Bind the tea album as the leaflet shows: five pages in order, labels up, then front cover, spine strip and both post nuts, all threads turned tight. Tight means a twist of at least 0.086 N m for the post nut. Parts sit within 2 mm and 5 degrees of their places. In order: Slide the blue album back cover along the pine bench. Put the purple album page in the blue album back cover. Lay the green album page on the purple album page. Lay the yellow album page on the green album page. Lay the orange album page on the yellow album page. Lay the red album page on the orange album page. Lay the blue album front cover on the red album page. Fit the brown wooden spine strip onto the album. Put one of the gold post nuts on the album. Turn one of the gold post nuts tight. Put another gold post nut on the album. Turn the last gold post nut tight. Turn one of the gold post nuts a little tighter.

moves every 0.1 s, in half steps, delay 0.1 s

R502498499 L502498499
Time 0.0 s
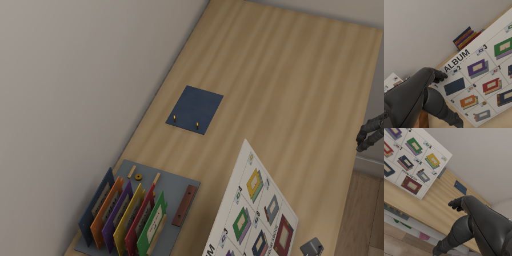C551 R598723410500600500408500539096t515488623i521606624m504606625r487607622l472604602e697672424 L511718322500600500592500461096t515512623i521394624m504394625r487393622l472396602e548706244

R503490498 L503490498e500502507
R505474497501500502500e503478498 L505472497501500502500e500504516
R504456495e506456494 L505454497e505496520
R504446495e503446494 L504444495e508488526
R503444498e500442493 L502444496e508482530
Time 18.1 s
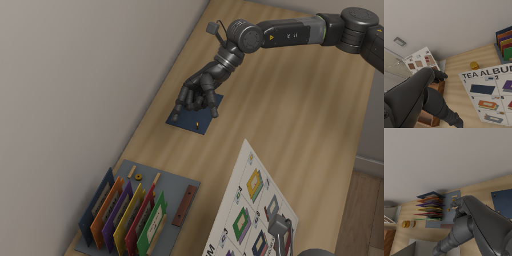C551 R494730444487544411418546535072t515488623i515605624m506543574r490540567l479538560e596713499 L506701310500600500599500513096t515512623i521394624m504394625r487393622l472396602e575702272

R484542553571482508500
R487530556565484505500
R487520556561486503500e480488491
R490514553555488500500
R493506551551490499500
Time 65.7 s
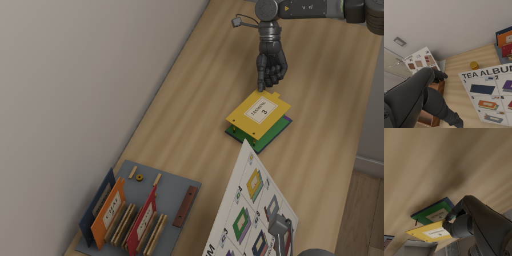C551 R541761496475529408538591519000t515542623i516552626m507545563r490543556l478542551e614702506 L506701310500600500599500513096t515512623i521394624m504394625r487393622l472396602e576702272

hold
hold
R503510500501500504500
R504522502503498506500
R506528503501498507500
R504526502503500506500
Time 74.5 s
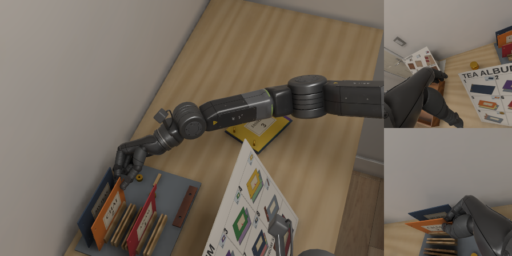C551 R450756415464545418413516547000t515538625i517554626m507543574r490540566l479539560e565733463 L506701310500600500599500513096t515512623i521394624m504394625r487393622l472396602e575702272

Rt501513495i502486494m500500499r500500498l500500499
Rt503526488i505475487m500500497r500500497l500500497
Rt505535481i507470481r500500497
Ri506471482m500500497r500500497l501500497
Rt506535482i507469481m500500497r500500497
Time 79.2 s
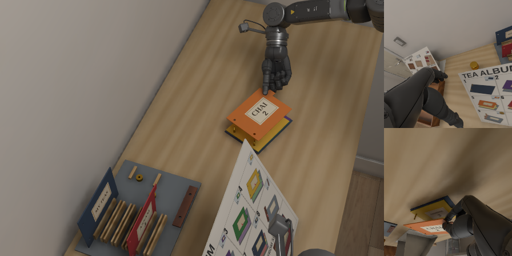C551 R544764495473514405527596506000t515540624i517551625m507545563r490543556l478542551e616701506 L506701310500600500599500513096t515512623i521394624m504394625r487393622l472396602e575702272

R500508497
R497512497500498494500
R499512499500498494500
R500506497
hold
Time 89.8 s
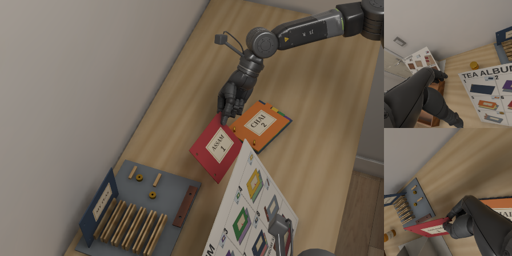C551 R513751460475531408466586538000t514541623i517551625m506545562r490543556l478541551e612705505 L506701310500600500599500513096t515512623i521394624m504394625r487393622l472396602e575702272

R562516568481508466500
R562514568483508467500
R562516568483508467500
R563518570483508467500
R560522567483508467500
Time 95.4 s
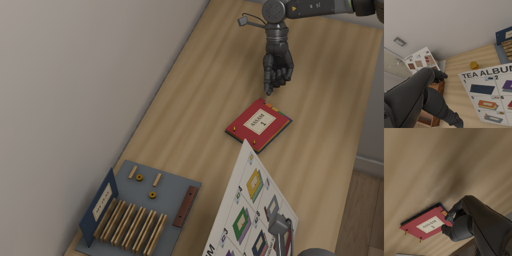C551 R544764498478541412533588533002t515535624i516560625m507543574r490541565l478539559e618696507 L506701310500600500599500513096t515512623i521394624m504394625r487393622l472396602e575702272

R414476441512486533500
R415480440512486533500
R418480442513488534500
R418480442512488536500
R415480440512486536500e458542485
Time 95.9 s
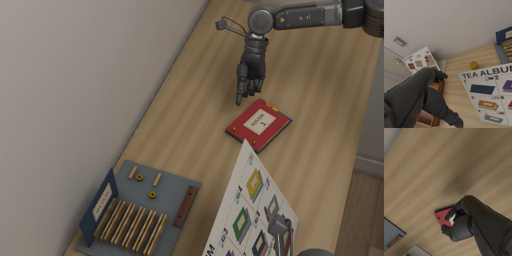C551 R522759483477544413502589545002t515535624i516560625m507543574r490541565l478539559e612705505 L506701310501600500599499513096t515512623i521394624m504394625r487393622l472396602e575702272

R417484438512486533500e452536482
R417484438513486534500e451538477
R418486440513488534500
R417484441512488536500
R418486442512486536500
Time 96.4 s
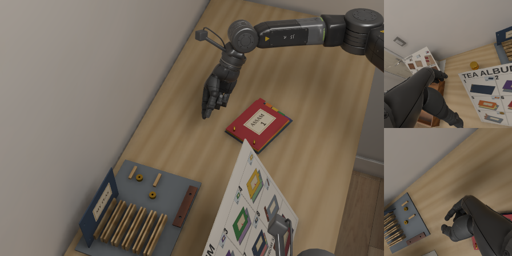C551 R500755467474546415469579552002t515535624i516560625m507543574r490541565l478539559e600716500 L506701310500600500599500513096t515512623i521394624m504394625r487393622l472396602e575702272

R418486440513486534500
R418488440512488533500
R418488440512488533500
R421490440513488534500
R421490440513486534500
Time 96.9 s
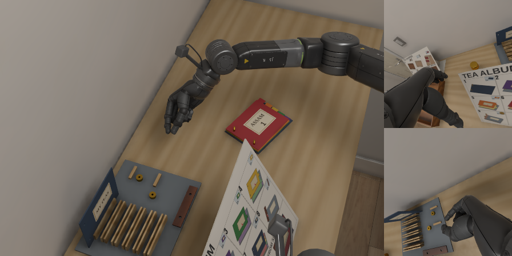C551 R477752452471546416440560554002t515535624i516560625m507543574r490541565l478539559e585724489 L506701310500600500599500513096t515512623i521394624m504394625r487393622l472396602e575702272

R421492440513486534500
R420494438512488536500
R423496438510488534500
R427498440512488533500
R445500450509492524500
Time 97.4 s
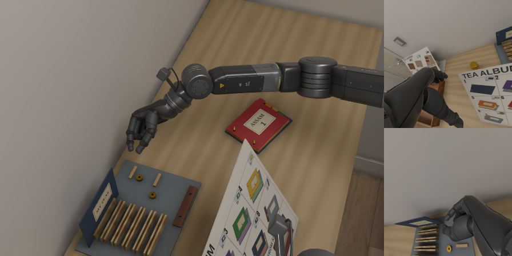C551 R455750436468545417419532549002t515535624i516560625m507543574r490541565l478539560e570729473 L506701310500600500599500513096t515512623i521394624m504394625r487393622l472396602e575702272

R467506465507496516500
R488504484
R499500496501500504500
hold
hold
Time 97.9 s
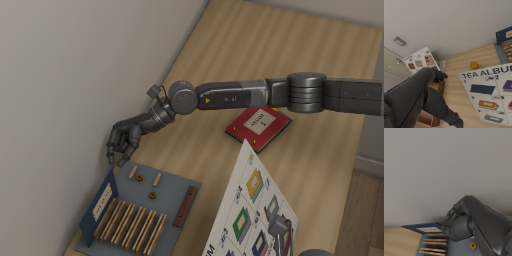C551 R447751428466545418413518546002t515535624i516560625m507543574r490541565l478539560e564730463 L506701310500600500599500513096t515512623i521394624m504394625r487393622l472396602e575702272

R501498499
hold
hold
R503502489501500501500
R501506480503500503500
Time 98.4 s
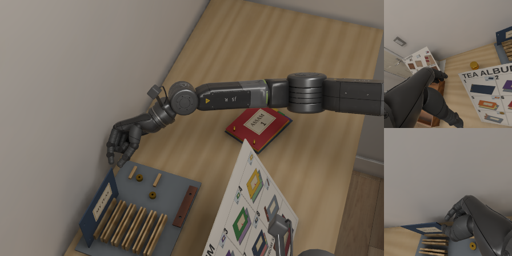C551 R447751428466545418413518546002t515535624i516560625m507543574r490541565l478539560e564730463 L506701310500600500599499513096t515512623i521394624m504394625r487393622l472396602e575702272

R497512473
R494512470
R494512473
R494508479
R497504489
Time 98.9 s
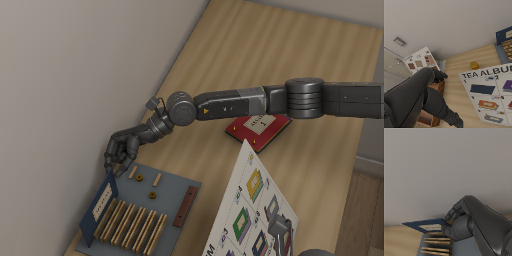C551 R445755422465546418413517546002t515535624i516560625m507543574r490541565l478539560e562731459 L506701310500600500599499513096t515512623i521394624m504394625r487393622l472396602e575702272

hold
hold
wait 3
Rt500503501i500497501
hold
R503496497500500503500t500504500i501495500
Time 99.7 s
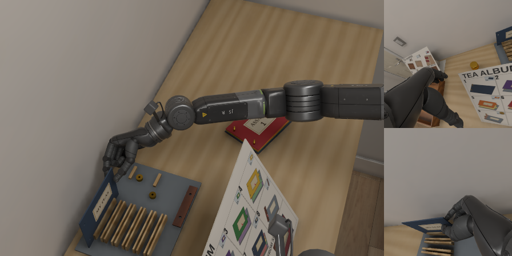C551 R444756421465546418413517546001t515535624i516560625m507543574r490541565l478539560e561731457 L506701310500600500599500513096t515512623i521394624m504394625r487393622l472396602e575702272

Rt500506500i501493500
R503496500500500500500t500506500i501494500
Rt501509497i502491497m500500499
Rt502521490i504478489m500500497r500500498l501501498
Rt504533481i506470481r500500497
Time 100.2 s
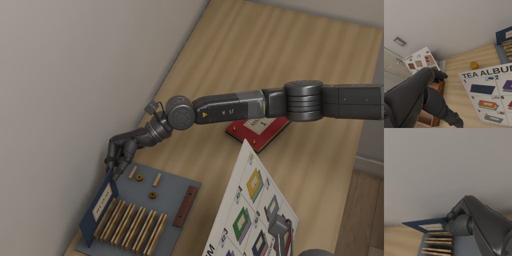C551 R444755421465546418413516546000t515539625i517553626m507543574r490541565l478539560e561731457 L506701310500600500599500513096t515512623i521394624m504394625r487393622l472396602e575702272

Rt505534481i506470481m500500497l501501497
Rt505534482i506468481m500500497r500500497
R504488502t506533483m500500497r500500497l500500498
R505476506m500500497l500500498
R510462513m500500497r500500497l500500498
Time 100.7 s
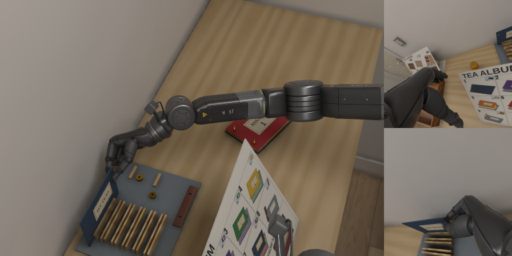C551 R444755421465546418413516546000t514542624i517553625m507544569r490541561l479540556e562731458 L506701310500600500599499513096t515512623i521394624m504394625r487393622l472396602e575702272

R515450519499500499500
R533454532493502490500m500500497r500501497l500501498
R558472544488506478500
R578490556485508470500
R586498562483508467500i507467480m500501498r499501499l500501498
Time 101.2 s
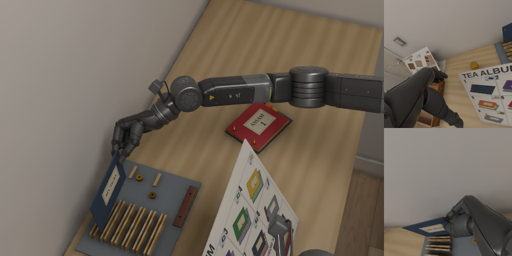C551 R451746428466545417416524548000t514542624i517553626m507544565r490542557l478541553e566728468 L506701310500600500599499513096t515512623i521394624m504394625r487393622l472396602e575702272

R586500562480508467500
R587504560481508466500
R587504560483508467500
R587506560483508467500
R587508561481508466500
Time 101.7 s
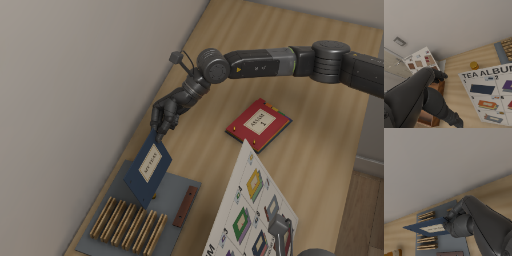C551 R473747444471541413432555548000t514542624i516553625m507545563r490542556l478542551e582725487 L506701310500600500599499513096t515512623i521394624m504394625r487393622l472396602e575702272

R587508560480508467500
R586508559480508467500
R585508560481508466500t507532483r500501499
R586510562481508466500
R587510560481508468500
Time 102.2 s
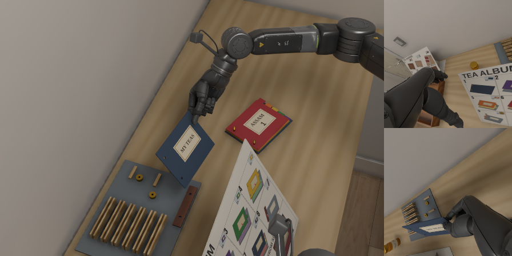C551 R498750462475533409460582541000t514542624i516553625m507545563r490543556l478542551e601716500 L506701310500600500599499513096t515512623i521394624m504394625r487393622l472396602e575702272

R589512562480508467500
R589514562481508466500
R587514563481508466500
R586514562481508466500
R585516560481508468500t508532483
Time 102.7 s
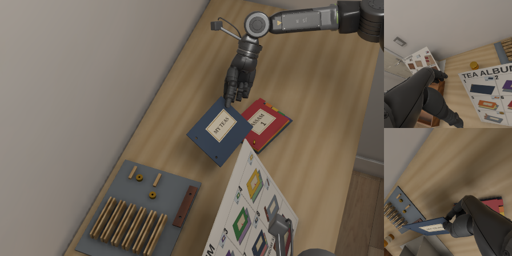C551 R518753476476526407487595530000t514542624i516553625m507545563r490543556l478542551e612706505 L506701310500600500599500513096t515512623i521394624m504394625r487393622l472396602e575702272

R585518560481508468500
R586522559483508467500
R583524556483508467500
R568526546485508473500
R547526532489504480500
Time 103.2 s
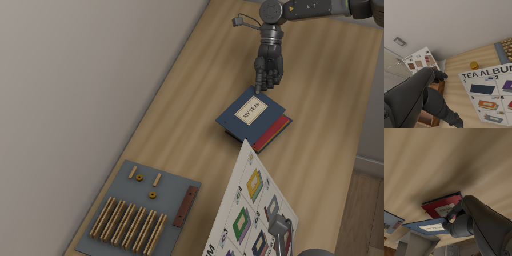C551 R540759492474518405518597513000t515542624i516553625m507545563r490543556l478542551e617697507 L506701310500600500599500513096t515512623i521394624m504394625r487393622l472396602e575702272

R526518516493502490500
R511508503496500496500
hold
hold
R501496499
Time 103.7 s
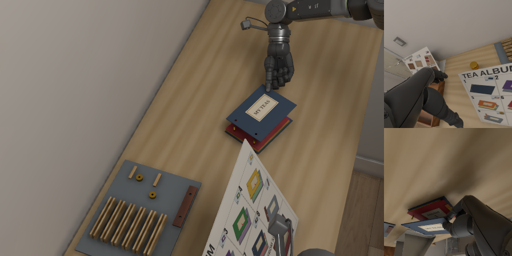C551 R546763497474514405528596507000t515542624i516553625m507545563r490543556l478542551e616699506 L506701310500600500599500513096t515512623i521394624m504394625r487393622l472396602e575702272

R501498499
R499508499501500499500
R497518497500500497500
R497522497502500496500
R499518499504500496500
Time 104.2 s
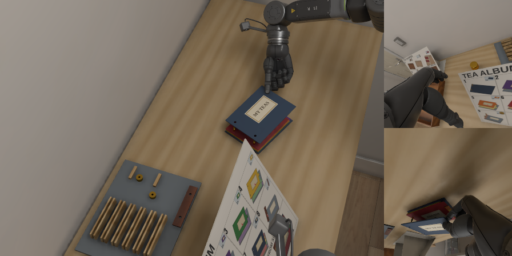C551 R546765497474515405529595507000t515542624i516553625m507545563r490543556l478542551e616702506 L506701310500600500599500513096t515512623i521394624m504394625r487393622l472396602e575702272

R500510497507500493500
R502504496510500490500
R502500496507500493500
hold
hold
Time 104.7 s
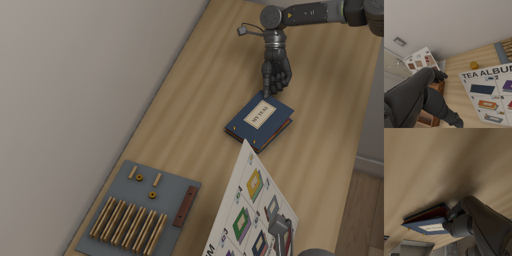C551 R545769496475522406535593513000t515542624i516553625m507545563r490543556l478542551e615704506 L506701310500600500599500513096t515512623i521394624m504394625r487393622l472396602e575702272

Rt506525488i505474487
Rt502509497i501491497
R501498499t500499500i500501500
Rt500499500
Rt500499500i500501500
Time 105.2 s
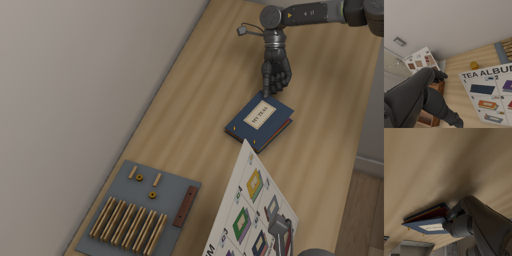C551 R545769496475522406535593513000t514541624i516554626m507545563r490543556l478542551e615704506 L506701310500600500599500513096t515512623i521394624m504394625r487393622l472396602e575702272

Rt501498500i500502500
Rt501496500i500504500m500500502r500499501l500499501
Rt501495500i499504499r500499502
Rm500499507r500498506l501498505
Rm500499504r500499504l501499504
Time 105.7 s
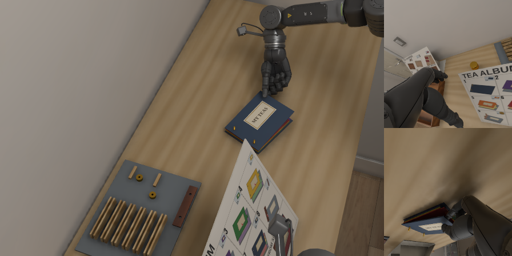C551 R545769496475522406535593513002t515535624i516559625m507545565r490542557l478541552e615704506 L506701310500600500599500513096t515512623i521394624m504394625r487393622l472396602e575702272

R503498497503500500500m500498505r500497504l501499506
R502498496511500497500m500499504r500498503
R503500497520500495500i500499500r500499503l501499503
R510498507520500495500m500500502l500500502
R522498518513500496500m499501502r500501502l500500501
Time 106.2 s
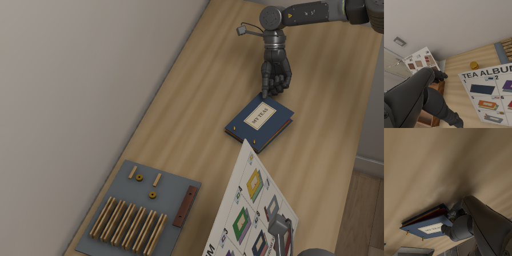C551 R545770496476531408537591521002t515534624i516560625m507543572r490539564l479539559e615702506 L506701310500600500599500513096t515512623i521394624m504394625r487393622l472396602e575702272

R528496526507500499500
R529490528
R525462523
R518436516r500500501
R510432507
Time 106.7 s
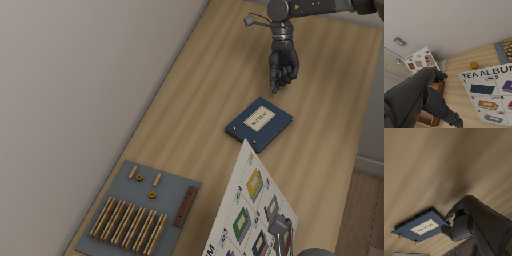C551 R551765503476536410538589525002t515534624i516559625m506543574r490540565l479539560e618695507 L506701310501600500599499513096t515512623i521394624m504394625r487393622l472396602e575702272

R504448499
R503470497
hold
hold
hold
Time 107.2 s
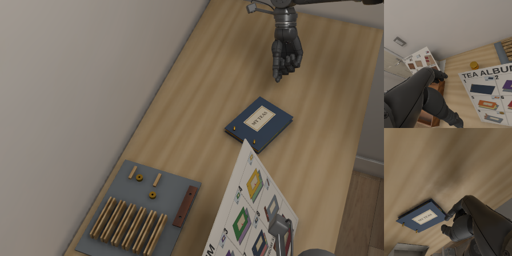C551 R552757504476536410538589525002t515534624i516559625m506543574r490540566l479539560e620688506 L506701310500600500599500513096t515512623i521394624m504394625r487393622l472396602e575702272

R501498499
Rt500499501i500503501
Rt500489503i499514503
Rt500473502i499530502
Rt500462499i499537498
Rt500466496i500531495
